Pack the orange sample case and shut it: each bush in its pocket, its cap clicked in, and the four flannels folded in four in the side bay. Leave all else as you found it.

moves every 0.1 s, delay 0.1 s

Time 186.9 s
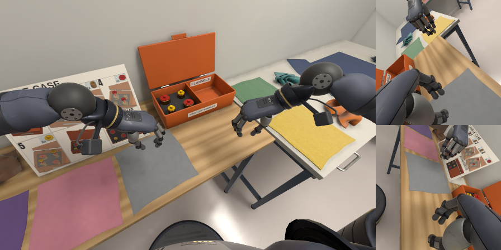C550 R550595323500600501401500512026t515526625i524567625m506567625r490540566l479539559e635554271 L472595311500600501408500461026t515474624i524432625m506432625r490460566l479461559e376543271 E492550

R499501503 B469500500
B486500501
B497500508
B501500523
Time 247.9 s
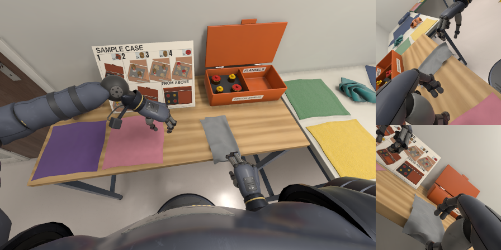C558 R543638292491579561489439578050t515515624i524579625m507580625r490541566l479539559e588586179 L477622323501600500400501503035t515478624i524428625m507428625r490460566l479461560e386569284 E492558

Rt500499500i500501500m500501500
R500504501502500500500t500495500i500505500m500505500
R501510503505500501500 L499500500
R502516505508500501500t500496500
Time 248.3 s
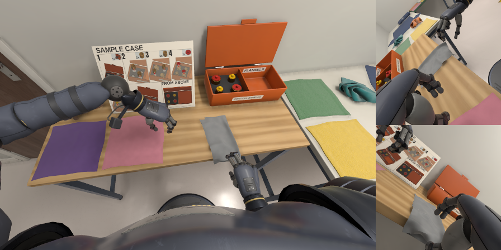C558 R543640292491577563490436576057t515511624i524583625m507583625r490541566l479539559e592588183 L477622323501600500400501503035t515478624i524428625m507428625r490460566l479461560e387569285 E492558

R503519506509500501500
R502519507510500501500
R501517507509500502500
R500513508507500501500
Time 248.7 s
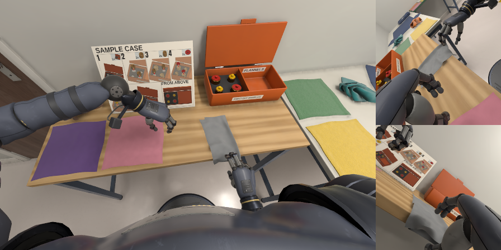C558 R544647295489567573491426567060t515510624i524584625m507584625r490541566l479539559e599595193 L477622323501600500400501503035t515478624i524428625m507428625r490460566l479461560e386569284 E492558

R499509510504500500500
R499506511
R499503511
R499502512
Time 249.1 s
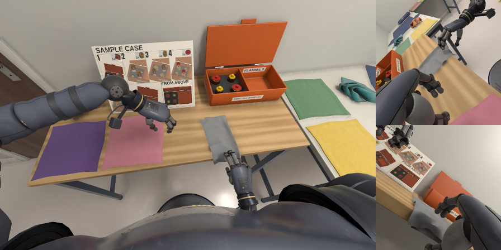C558 R543650300489564576491423564060t515510624i524584625m507584625r490541566l479539559e598600196 L477622323501600500400501503035t515478624i524428625m507428625r490460566l479461560e386569284 E492558

R498501512
R498502512
R498502511
R499501507
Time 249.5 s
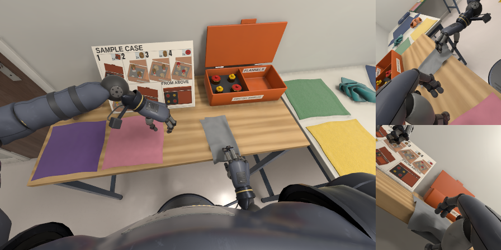C558 R542651305489564576491424564060t515510624i524584625m507584625r490541566l479539559e596603198 L477622323501600500400501503035t515478624i524428625m507428625r490460566l479461560e386569284 E492558

R500500503
hold
hold
R500499503
R499499505
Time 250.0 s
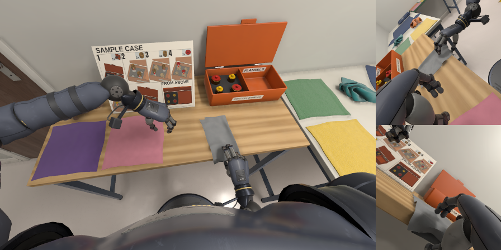C558 R542651306489565576491424564060t515510624i524584625m507584625r490541566l479539559e596604199 L477622323501600500400501503035t515478624i524428625m507428625r490460566l479461560e386569284 E492558

R499497504
R500495502
R500494499
R500495496
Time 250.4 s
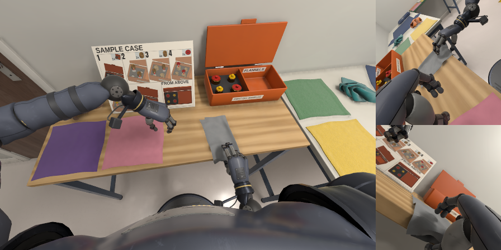C558 R542650307489564576491424564060t515510624i524584625m507584625r490541566l479539559e595604198 L477622323501600500400501503035t515478624i524428625m507428625r490460566l479461560e386569284 E492558

R500495495
R501495496
R501496496
R501495496
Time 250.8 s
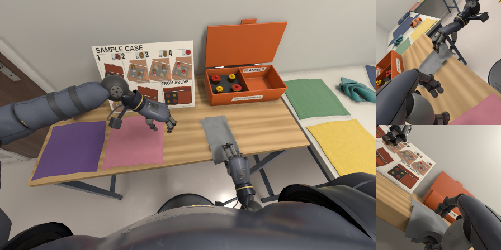C558 R542648306489565576491424564060t515510624i524584625m507584625r490541566l479539559e596602197 L477622323501600500400501503035t515478624i524428625m507428625r490460566l479461560e386569284 E492558

R500494497
R500494499
R500494500
R500493501
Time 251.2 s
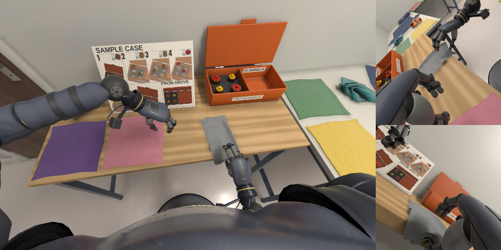C558 R543645305489565576491424564060t515510624i524584625m507584625r490541566l479539559e596601195 L477622323501600500400501503035t515478624i524428625m507428625r490460566l479461560e386569284 E492558

R500494502
R500494502
R499494503
R499495503
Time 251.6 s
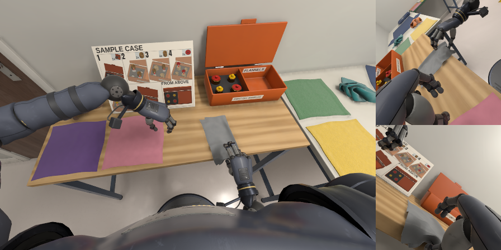C558 R543642305489565576491424564060t515510624i524584625m507584625r490541566l479539559e595600194 L477622323501600500400501503035t515478624i524428625m507428625r490460566l479461560e386569284 E492558

R500497502
hold
hold
hold
R500500499t500506500i500495500m500495500
